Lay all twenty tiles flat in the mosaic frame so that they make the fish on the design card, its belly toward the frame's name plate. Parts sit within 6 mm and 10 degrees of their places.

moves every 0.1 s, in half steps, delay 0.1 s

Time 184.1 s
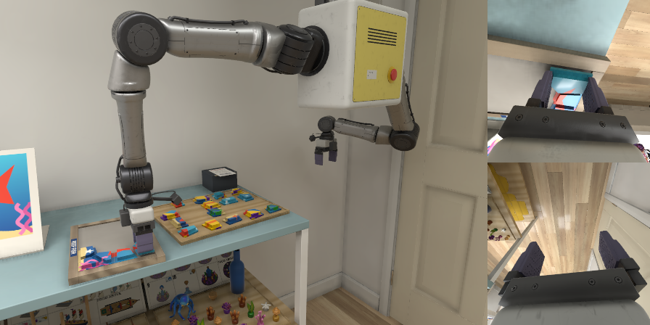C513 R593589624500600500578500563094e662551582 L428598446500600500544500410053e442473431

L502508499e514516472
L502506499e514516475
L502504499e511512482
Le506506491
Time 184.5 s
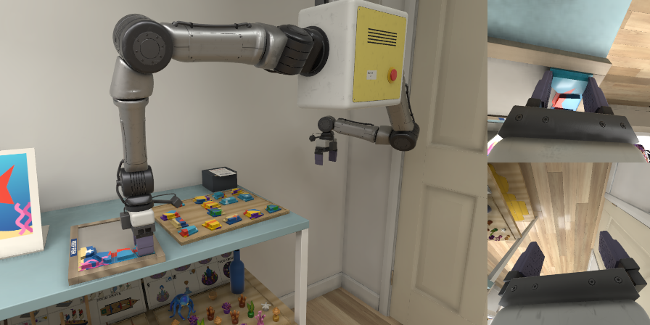C513 R593589625500600500578500563094e662551582 L428600446500600500544500410053e445476426

hold
hold
L499502498500500500510
L499502498500500500504
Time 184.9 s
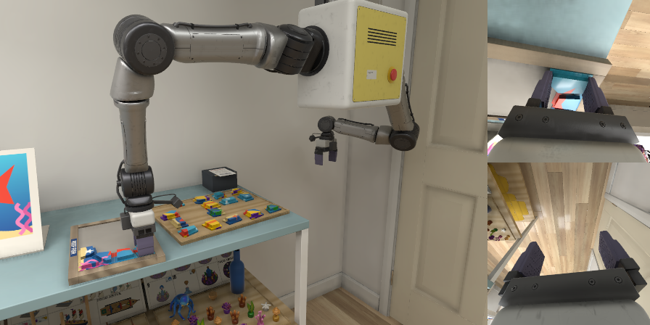C513 R593589625500600500578500563094e662551581 L428600446500600500544500410053e446477424

hold
L500500500
hold
hold
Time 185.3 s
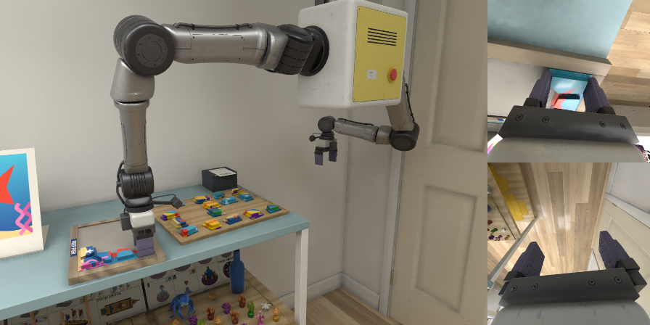C513 R593589624500600500578500563094e662551581 L428600445500600500544500410057e446477424

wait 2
L501476502
L505456504e474436552
L523460520e491452522
L553480538499502498503e508486487
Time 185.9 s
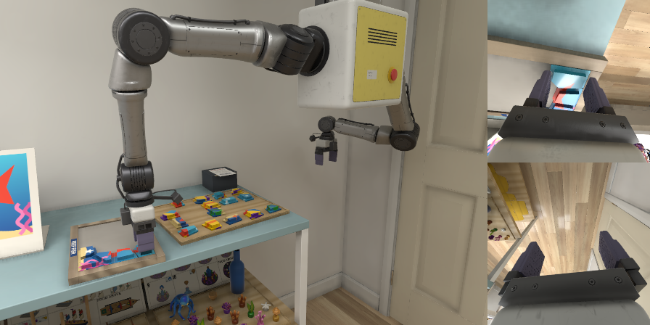C513 R593589624500600500578500563094e662551581 L429597446500600500544500410057e443470430

L580494557499504498500
L591498572500504500500
L595500576501504502500
L596500575500504500500
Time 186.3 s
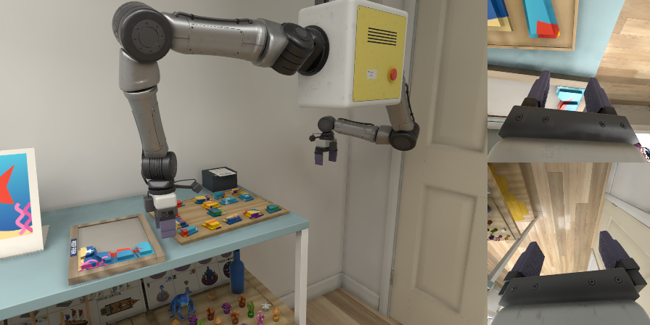C513 R593589625500600500578500563094e662551581 L441593455500600500542500409060e446472424

L598502577500504500500
L598502577500504500500
L596500575500504500500
L596500575500504500500
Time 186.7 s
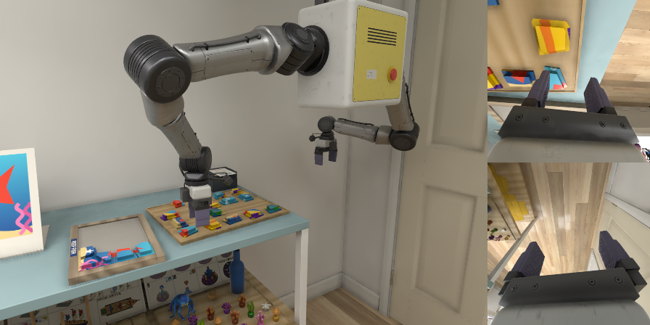C513 R593589624500600500578500563094e662551581 L464593474500600500539500408060e456493413

L596502575502504499500
L596502575502504499500
L596502575500504500500
L594502575500504500500
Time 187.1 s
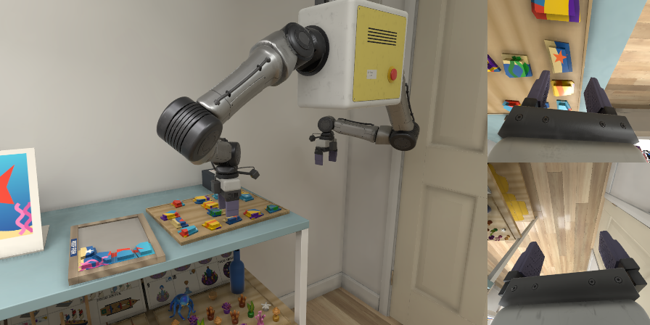C513 R593589624500600500578500563094e662551581 L485593491500600500536500407060e470522414

L577504560
L554504542500502500500
L527510520
L509516506
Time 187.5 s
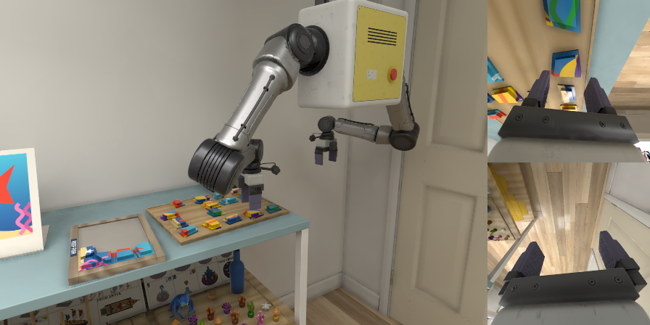C513 R593589625500600500578500563094e662551581 L501594504500600500534500406060e480542425

L500516500
L499510498
L499504498
hold
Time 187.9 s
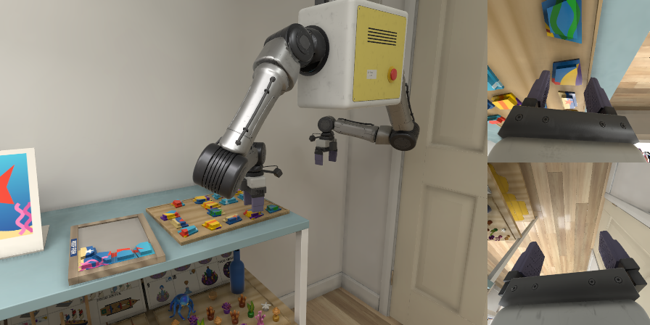C513 R593589624500600500578500563094e662551581 L502596505500600500534500406060e482544426

hold
hold
L500514500
L500526500
L500524500e510510500
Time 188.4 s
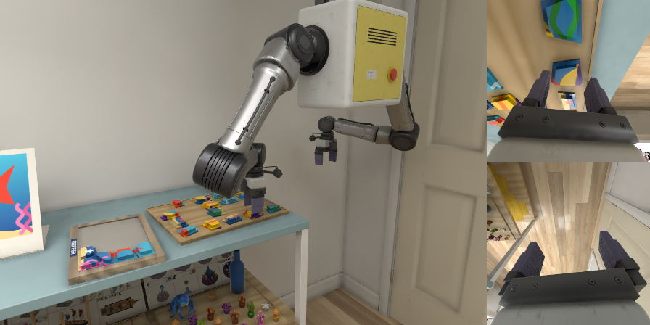C513 R593589625500600500578500563094e662551581 L502598505500600500534500406060e482544426

L500516500e509508498
L500510500
hold
hold
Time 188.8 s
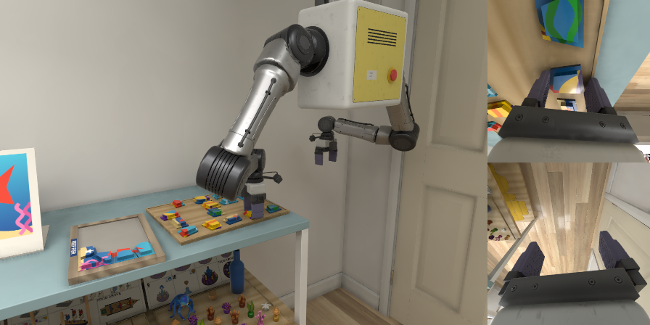C513 R593589624500600500578500563094e662551582 L502602505500600500534500406060e484545426

L500500500500502500483
hold
L500500500500500500500
hold
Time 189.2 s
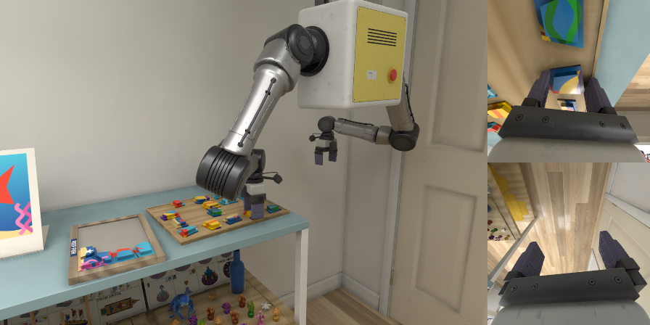C513 R593589625500600500578500563094e662551582 L502602505500600500533500406060e483545426

hold
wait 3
L500498500500500500496
hold
hold
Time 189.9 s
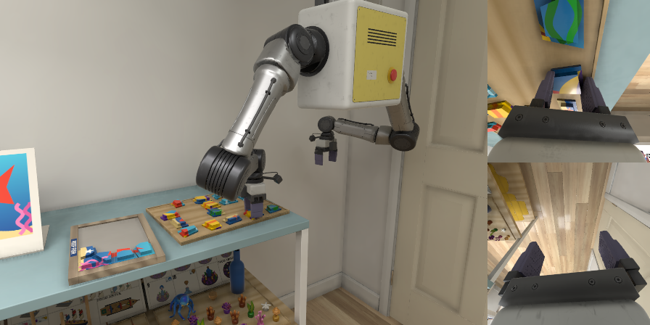C513 R593589625500600500578500563094e662551582 L502602505500600500534500406046e483545426

hold
L500476500
L496454498500496500500
L469454486500474500500
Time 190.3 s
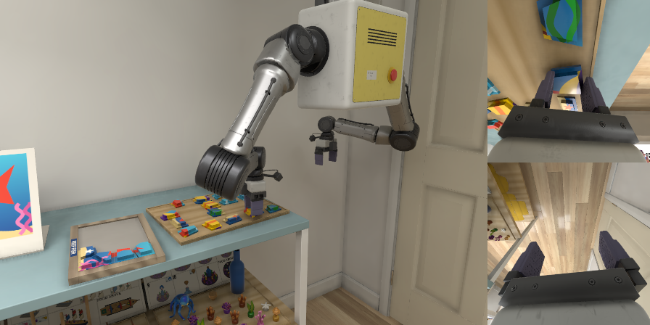C513 R593589625500600500578500563094e662551582 L502598505500600500534500406046e483545426

L440470470500450500500
L414484452500426500500e491446444
L397492442500410500500e499440438
L387496440500404500500e507444442
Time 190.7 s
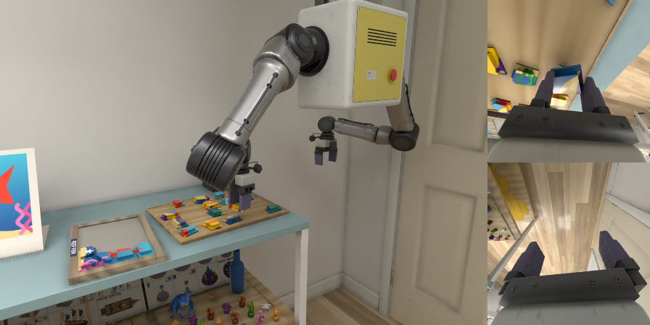C513 R593589625500600500578500563094e662551582 L488592497500600500570500429046e480537418

L384498439500402500500e516458451
L387500440498402501500e524476462
L387500440498402501500e531494474
L387500440500402503500
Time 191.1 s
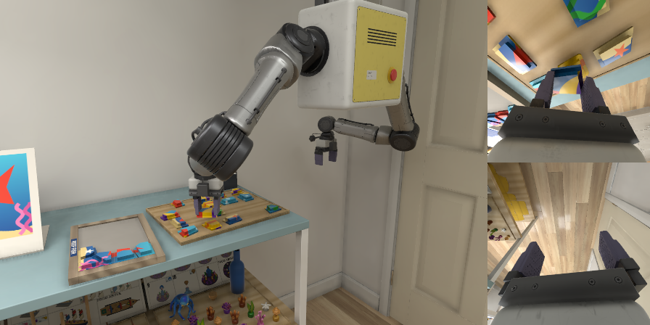C513 R593589624500600500578500563094e662551582 L464592483501600500600499494046e483527407

L387500440498402501500
L387500440500402500500
L386500441500402500500
L387502440498402501500
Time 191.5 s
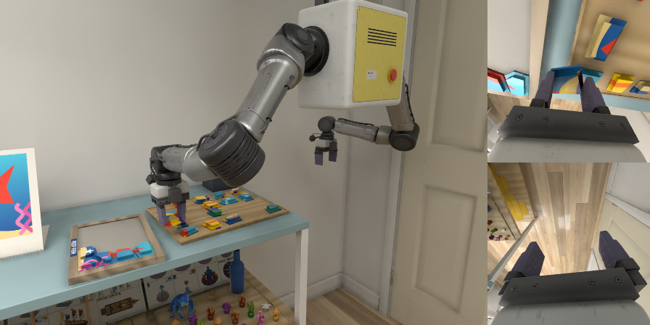C513 R593589625500600500578500563094e662551581 L439592470501600501578499563046e489530406

L387502440498402501500
L386502441498402501500
L391502444498406501500
L411504454498424501500
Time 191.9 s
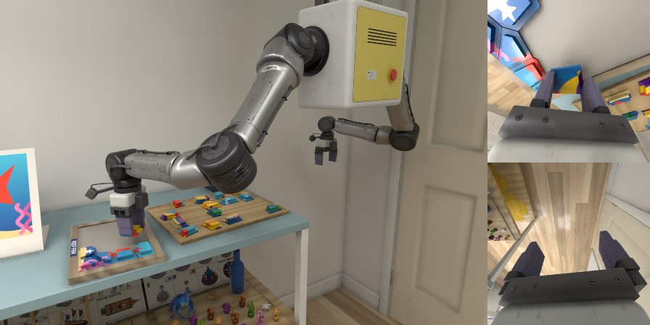C513 R593589624500600500578500563094e662551582 L415592456500600501515499599046e486536413

L438508467498444501500
L468514484498470501500
L490518497
L500516503
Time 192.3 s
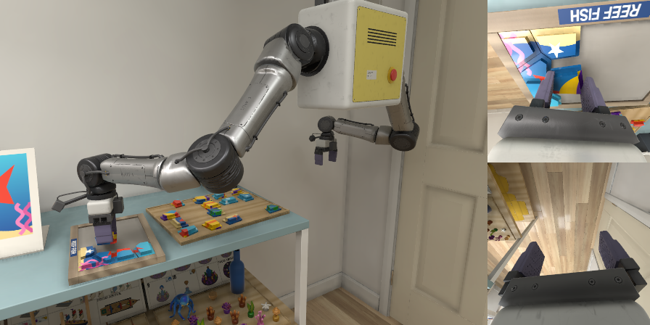C513 R593589624500600500578500563094e662551582 L404593450500600501480500598046e480538421

L500510503
hold
L501502502
hold
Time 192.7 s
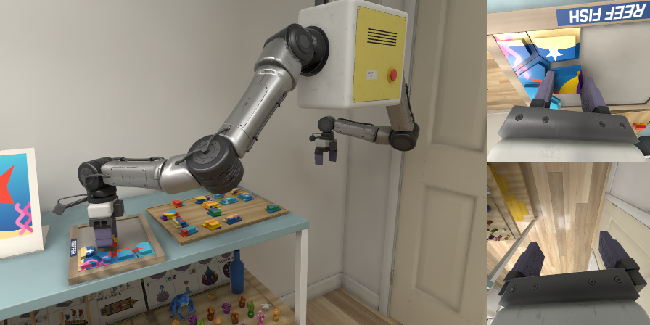C513 R593589625500600500578500563094e662551582 L403596450500600500480500598046e479539422

hold
hold
L500504500
L500510500
L500512500
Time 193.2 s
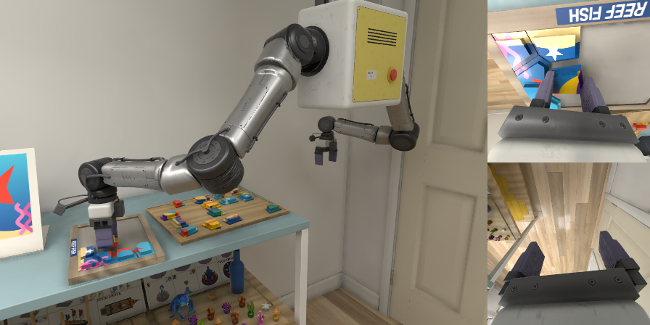C513 R593589625500600500578500563094e662551582 L404596450500600500481500598046e480539422

L500510500
L499510498
L499508498
L499508498
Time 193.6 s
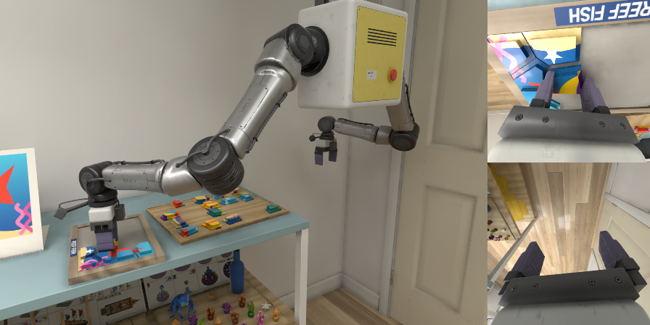C513 R593589625500600500578500563094e662551582 L404599450500600500481500598046e480540423

L499508496
L501506494
hold
L500500497
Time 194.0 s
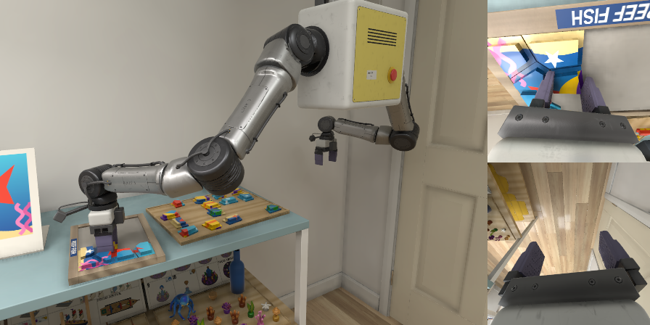C513 R593589625500600500578500563094e662551582 L404601449500600500481500598046e480540423

hold
hold
L500500500500500500510
L500500500500500500504
hold
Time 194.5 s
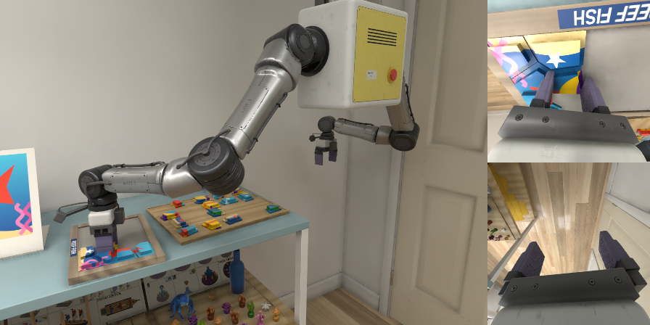C513 R593589625500600500578500563094e662551582 L404601449500600500481500598046e480540423

hold
hold
hold
hold
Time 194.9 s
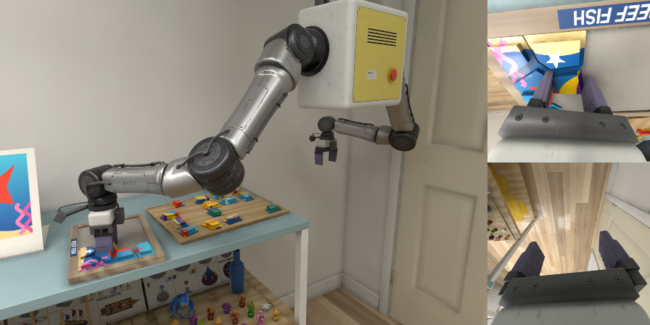C513 R593589625500600500578500563094e662551582 L404601449500600500481500598050e480540423

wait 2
L500476500
L504454505500502500500
L521458524500520500500
L546478548500540500490
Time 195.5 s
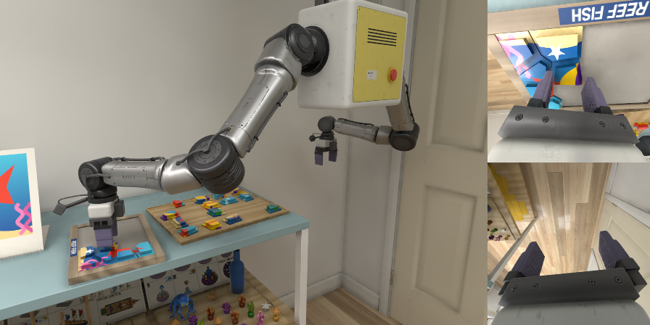C513 R593589625500600500578500563094e662551582 L404596449500600500481500598050e480539421

L571494572500560500500
L585498586499572498500
L588500591500576497500
L587500592502578499500
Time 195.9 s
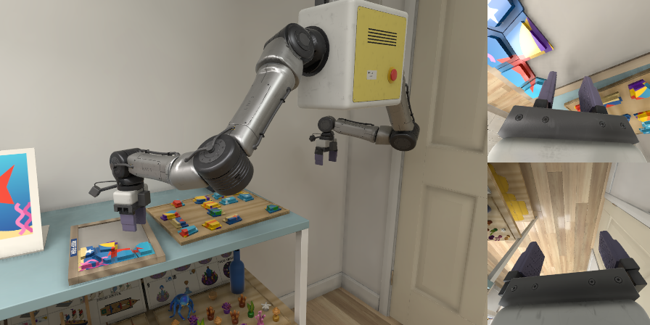C513 R593589624500600500578500563094e662551582 L420592466500600499529501596040e484538417

L590502593502578499500
L587502590502574499500
L570504573502562499500
L550506553500544500500
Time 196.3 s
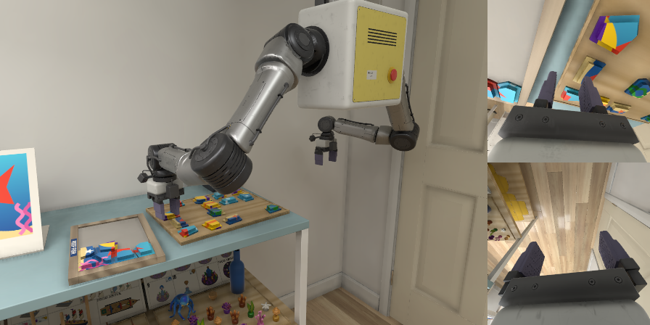C513 R593589625500600500578500563094e662551582 L438593485500600500575500566040e483537417

L526510528500524500500
L507514510
L498514501
L500510500
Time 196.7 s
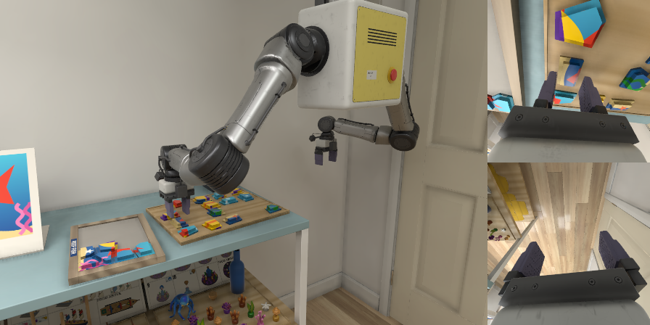C513 R593589625500600500578500563094e662551582 L443595491500600500584500554040e481538419

L500506500
hold
hold
L500500500
L500502500
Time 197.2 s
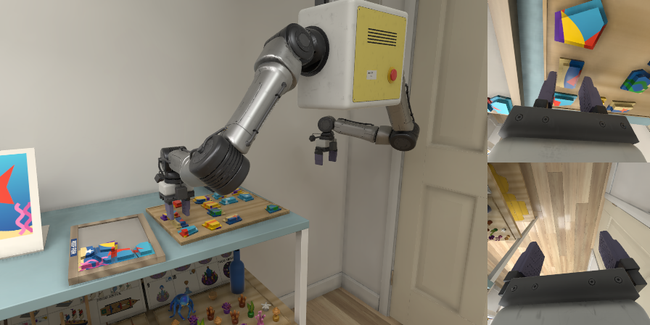C513 R593589624500600500578500563094e662551582 L443596491500600500584500554040e482539419

L500512500
L500524500
L503524500
L500518500
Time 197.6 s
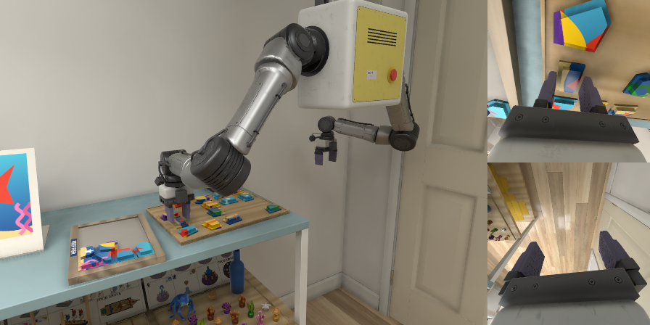C513 R593589625500600500578500563094e662551582 L443600491500600500584500554040e482540420

hold
L500502500
L500500500500500500482
hold
L500500500
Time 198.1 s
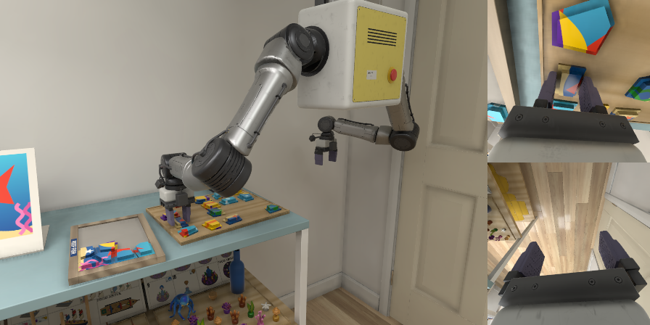C513 R593589625500600500578500563094e662551582 L443601491500600500584500554040e483541421

hold
hold
hold
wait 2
L500476500
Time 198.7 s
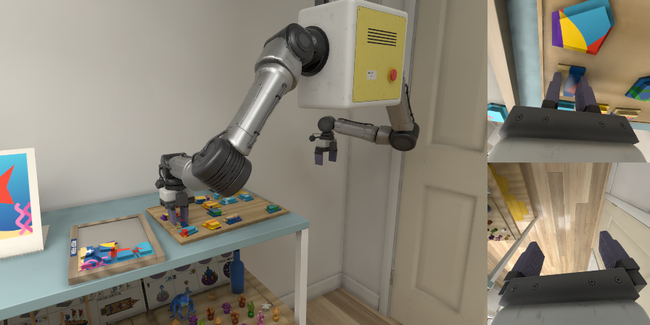C513 R593589625500600500578500563094e662551582 L443601491500600500584500554026e483541421

L496454498
L474454485500502500500
L447468470
L422480456500504500500e474470489
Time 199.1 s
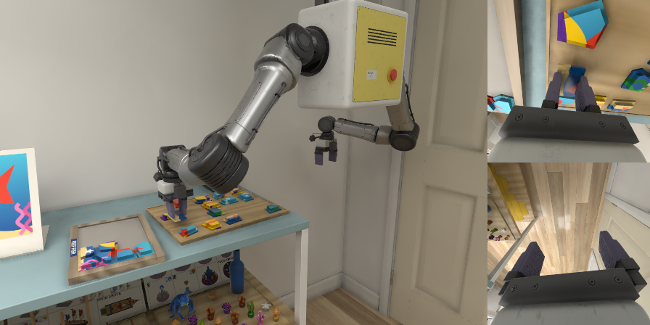C513 R593589625500600500578500563094e662551582 L441594489500600500584500554026e480537419

L405490446500506500500e472470493
L397496440500508500500e467470500
L394498439500508500500
L396498441498506501500
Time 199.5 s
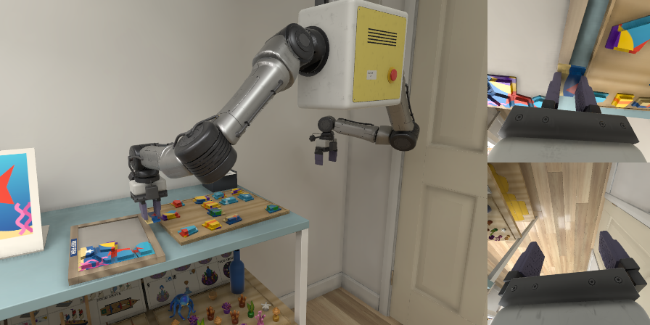C513 R593589625500600500578500563094e662551582 L422592478500600500587500550026e474531417

L397498440498506501500
L397500440500506503500
L401502442501506502500
L418504454500506500500
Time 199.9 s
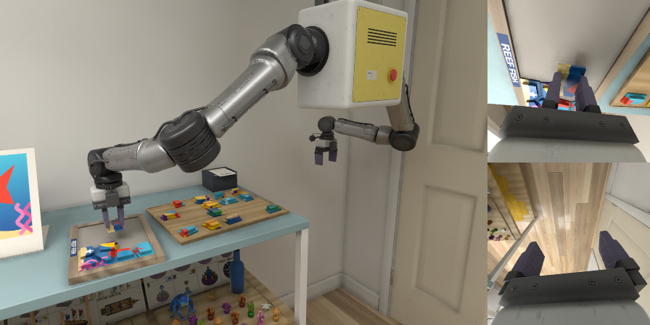C513 R593589625500600500578500563094e662551582 L399592465500600500589500546026e466526421

L442506466498504501500
L470512483
L491516494
L501516502
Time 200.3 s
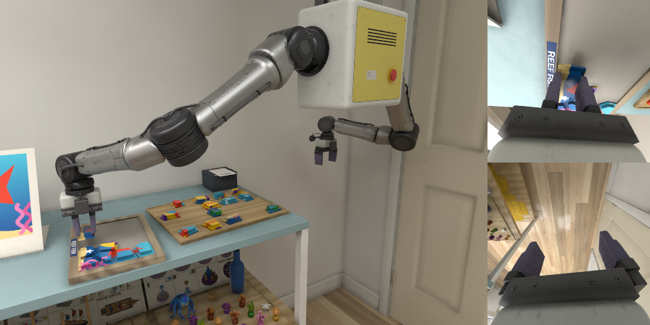C513 R593589625500600500578500563094e662551582 L386593457500600500590500543026e460525428

L501512502
hold
L500502500
hold
